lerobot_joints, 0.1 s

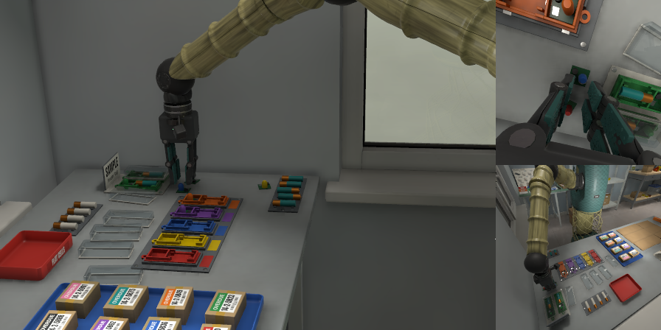R joints 113 27 4 56 -17 -56 66, 913 -572 34, 0 0 -100, 98 17 0, 24. Torso joints 508. Base. Camera 188 883 655, 34 -87 -35, -94 -35 -4
{"j1.pos": 113.2, "j2.pos": 27.3, "j3.pos": 3.9, "j4.pos": 56.2, "j5.pos": -17.0, "j6.pos": -56.1, "j7.pos": 65.7, "grip.pos": 21, "t1.pos": 508.3, "forward.pos": 0.0, "left.pos": 0.0, "turn_left.pos": 0.0}

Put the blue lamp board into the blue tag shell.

{"j1.pos": 112.7, "j2.pos": 27.3, "j3.pos": 3.9, "j4.pos": 56.2, "j5.pos": -16.8, "j6.pos": -55.5, "j7.pos": 65.6, "grip.pos": 21, "t1.pos": 508.4, "forward.pos": 0.1, "left.pos": 0.0, "turn_left.pos": 0.0}
